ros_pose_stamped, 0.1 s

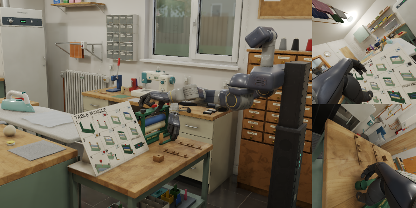R 550 45 23, 17 19 -97, -73 68 0, 40, tips 15 19 124, 24 74 125, 6 75 125, -10 41 66, -22 39 59. L 463 419 280, 55 19 -81, -77 -27 -58, 54, tips 15 -12 124, 24 -81 125, 6 -81 125, -9 -40 66, -22 -39 59. Base. Camera -434 1604 644, 57 -79 -22, -81 -59 3
right_pose: {position: {x: 0.5501, y: 0.0447, z: 0.0227}, orientation: {x: -0.394, y: 0.910, z: 0.051, w: 0.118}}
right_gripper: {position: 0.0402}
right_thumb: {thumb_x: 0.0148, thumb_y: 0.0193, thumb_z: 0.1244}
right_index: {index_x: 0.0240, index_y: 0.0744, index_z: 0.1254}
right_middle: {middle_x: 0.0061, middle_y: 0.0747, middle_z: 0.1251}
right_ring: {ring_x: -0.0095, ring_y: 0.0407, ring_z: 0.0662}
right_little: {little_x: -0.0216, little_y: 0.0394, little_z: 0.0592}
left_pose: {position: {x: 0.4634, y: 0.4194, z: 0.2798}, orientation: {x: -0.778, y: 0.549, z: -0.177, w: 0.247}}
left_gripper: {position: 0.0540}
left_thumb: {thumb_x: 0.0150, thumb_y: -0.0120, thumb_z: 0.1243}
left_index: {index_x: 0.0237, index_y: -0.0809, index_z: 0.1252}
left_middle: {middle_x: 0.0060, middle_y: -0.0812, middle_z: 0.1251}
left_ring: {ring_x: -0.0095, ring_y: -0.0401, ring_z: 0.0657}
left_little: {little_x: -0.0216, little_y: -0.0390, little_z: 0.0594}
base: {forward: 0.0000, left: 0.0000, turn_left: 0.000}

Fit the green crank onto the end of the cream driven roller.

right_pose: {position: {x: 0.5504, y: 0.0445, z: 0.0231}, orientation: {x: -0.394, y: 0.910, z: 0.051, w: 0.120}}
right_gripper: {position: 0.0403}
right_thumb: {thumb_x: 0.0150, thumb_y: 0.0193, thumb_z: 0.1244}
right_middle: {middle_x: 0.0060, middle_y: 0.0740, middle_z: 0.1251}
right_ring: {ring_x: -0.0095, ring_y: 0.0407, ring_z: 0.0663}
right_little: {little_x: -0.0215, little_y: 0.0394, little_z: 0.0586}
left_pose: {position: {x: 0.4631, y: 0.4190, z: 0.2801}, orientation: {x: -0.778, y: 0.549, z: -0.177, w: 0.248}}
left_gripper: {position: 0.0543}
left_thumb: {thumb_x: 0.0148, thumb_y: -0.0121, thumb_z: 0.1243}
left_index: {index_x: 0.0236, index_y: -0.0813, index_z: 0.1252}
left_middle: {middle_x: 0.0055, middle_y: -0.0811, middle_z: 0.1250}
left_ring: {ring_x: -0.0095, ring_y: -0.0401, ring_z: 0.0658}
left_little: {little_x: -0.0214, little_y: -0.0391, little_z: 0.0595}
base: {forward: -0.0001, left: 0.0001, turn_left: 0.000}
